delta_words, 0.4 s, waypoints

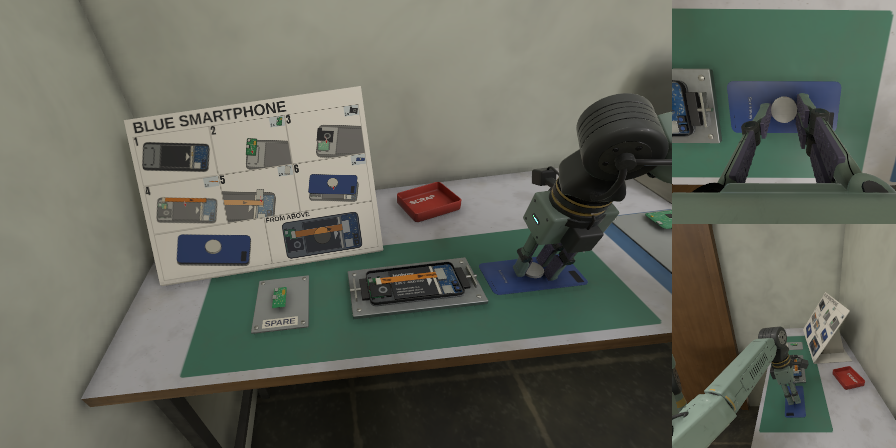R 278 416 401, -1 97 23, 100 0 6, 32. Camera 443, -6 60 80, 99 11 0

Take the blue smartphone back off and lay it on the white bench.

R right 0 open 14
